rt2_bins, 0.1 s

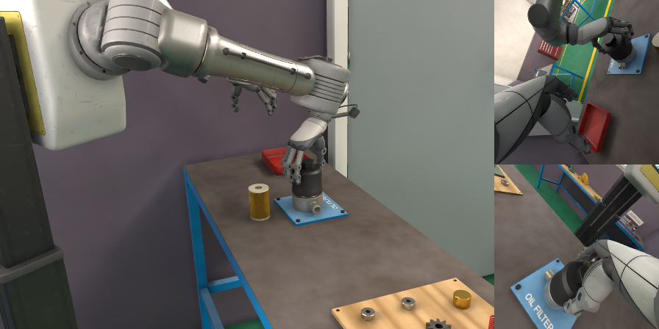R 603 -195 106, 0 1 -100, -99 16 0, 79, tips 11 2 133, 26 96 135, 8 99 135, -11 94 132. L 678 66 232, 34 18 -93, -47 88 0, 94, tips 10 4 134, 25 -106 136, 6 -107 135, -11 -107 131. Base. Camera -409 -979 624, 66 66 -35, 69 -72 -6

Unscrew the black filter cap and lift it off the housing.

0 127 128 128 128 127 119 51 128 126 128 128 130 128 128 130 128 128 130 128 128 128 128 128 128 128 23 128 128 128 128 128 128 128 128 128 128 128 128 128 128 128
